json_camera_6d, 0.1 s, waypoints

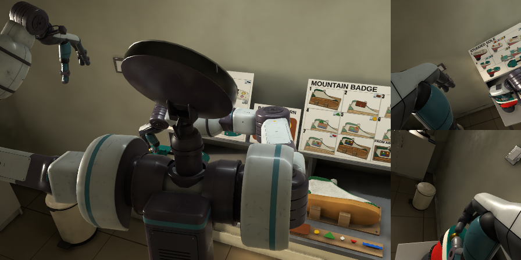R -192 87 1708, 10 82 56, -56 -42 72, 1, tips 25 42 133, 27 73 135, 9 55 89. L -420 -213 1354, 10 83 55, -24 56 -79, 119, tips 21 14 152, 30 -130 154, 6 -130 154. Base. Camera 1216, -10 -82 -56
{"right": {"position": [-0.192, 0.087, 1.708], "rotation": [-0.823, 0.383, -0.419, -0.559, -0.419, 0.715], "gripper": 0.001, "thumb": [0.025, 0.042, 0.133], "index": [0.027, 0.073, 0.135], "middle": [0.009, 0.055, 0.089]}, "left": {"position": [-0.420, -0.213, 1.354], "rotation": [0.965, 0.053, -0.258, -0.242, 0.562, -0.791], "gripper": 0.119, "thumb": [0.021, 0.014, 0.152], "index": [0.030, -0.130, 0.154], "middle": [0.006, -0.130, 0.154]}, "base": [0.000, 0.000, 0.000]}

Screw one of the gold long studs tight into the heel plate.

{"right": {"position": [-0.194, 0.088, 1.707], "rotation": [-0.823, 0.385, -0.417, -0.559, -0.420, 0.715], "gripper": 0.006, "thumb": [0.020, 0.039, 0.133], "index": [0.032, 0.075, 0.135], "middle": [0.009, 0.055, 0.089]}, "left": {"position": [-0.420, -0.213, 1.352], "rotation": [0.965, 0.053, -0.256, -0.241, 0.563, -0.791], "gripper": 0.119, "thumb": [0.021, 0.014, 0.152], "index": [0.030, -0.130, 0.154], "middle": [0.006, -0.130, 0.154]}, "base": [0.000, 0.001, 0.000]}
